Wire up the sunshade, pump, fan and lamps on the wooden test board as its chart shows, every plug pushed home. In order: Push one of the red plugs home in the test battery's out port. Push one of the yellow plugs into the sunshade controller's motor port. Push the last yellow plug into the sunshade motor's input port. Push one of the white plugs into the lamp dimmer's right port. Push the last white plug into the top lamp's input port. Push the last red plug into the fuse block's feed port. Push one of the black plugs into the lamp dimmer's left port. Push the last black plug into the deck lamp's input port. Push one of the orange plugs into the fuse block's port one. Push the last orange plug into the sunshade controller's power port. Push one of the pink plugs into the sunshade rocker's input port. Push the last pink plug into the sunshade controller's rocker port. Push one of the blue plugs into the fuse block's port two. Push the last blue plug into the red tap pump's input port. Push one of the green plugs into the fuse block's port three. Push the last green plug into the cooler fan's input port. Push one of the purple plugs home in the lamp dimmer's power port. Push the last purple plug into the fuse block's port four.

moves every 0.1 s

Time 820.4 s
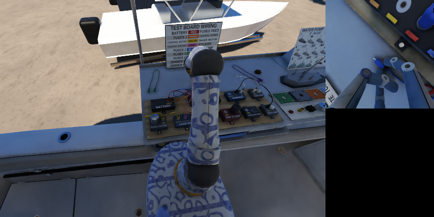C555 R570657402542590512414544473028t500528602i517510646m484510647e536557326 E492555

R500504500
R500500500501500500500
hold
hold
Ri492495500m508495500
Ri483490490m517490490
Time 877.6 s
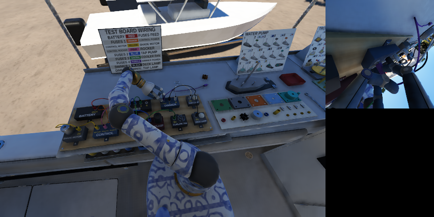C555 R503648370576560473563423506024t500528601i503514641m483502646e464598307 E492555

R502506503
R501506503
R501506503
hold
hold
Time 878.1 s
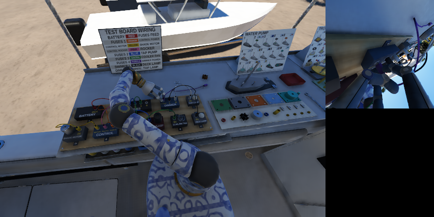C555 R503648371576560473563423506024t500528601i502514640m481502646e465598308 E492555

hold
hold
R501503500
R500501498
hold
R500502499
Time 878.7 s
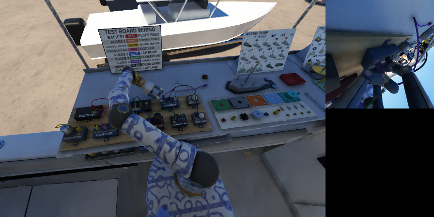C555 R503647370576560473563423506023t500528601i504512641m483501646e464598307 E492555

hold
hold
Ri508505499m494503500
Rm491505500
Ri508505499m491505499
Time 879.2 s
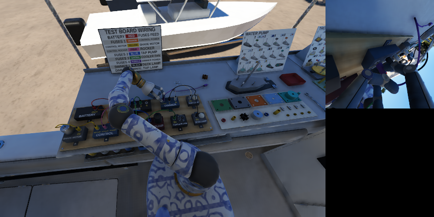C555 R503648370575560473563423506030t500528601i509515640m478503646e464598306 E492555

Rt500500501i510505500m494504500
Rt500500502i507499504m503503501
Ri502494504m507503501
Ri498492503m508502501
Ri499494503m505502500
